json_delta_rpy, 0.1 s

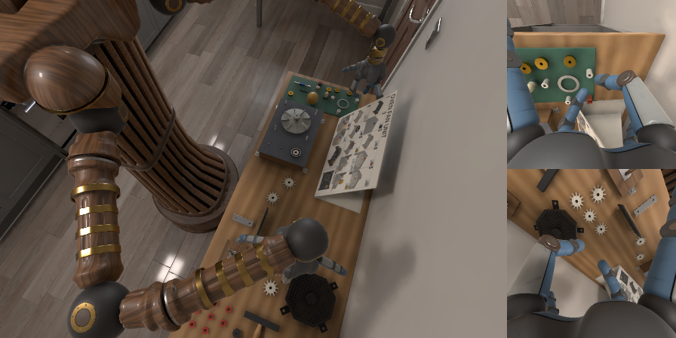R 632 -436 1136, 0 0 -100, 10 99 0, 44, tips 0 -32 179, 146 0 157, 0 32 179, -146 0 157. L 849 371 957, 6 -7 -100, 81 59 0, 24, tips 0 22 179, 146 0 157, 0 -22 179, -146 0 157. Base. Camera 558 -538 1938, -11 39 -91, 98 22 -2

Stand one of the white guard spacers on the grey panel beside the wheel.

{"right": {"grip": 0.22}, "left": {"position": {"x": -0.9, "y": -0.8, "z": -7.8}}}
